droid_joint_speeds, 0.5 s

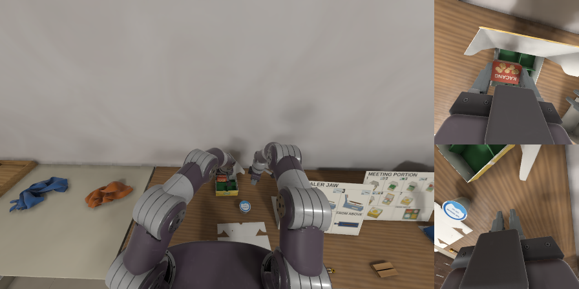R joints 3 45 36 64 0 35 -73, 517 -214 891, -1 0 -100, 94 -35 -1, 16. L joints -29 45 37 58 -27 30 54, 544 -19 916, 30 9 -95, 6 -99 -8, 61. Torso joints 793. Base. Camera 26 1 1674, 72 2 -69, 2 -100 0

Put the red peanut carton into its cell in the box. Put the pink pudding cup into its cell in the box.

[0.00, 0.00, 0.00, 0.00, 0.00, 0.00, 0.00, 0.83, 0.03, 0.22, -0.15, -0.17, 0.08, 0.08, -0.13, 0.41, 0.000, 0.000, 0.000, 0.000]
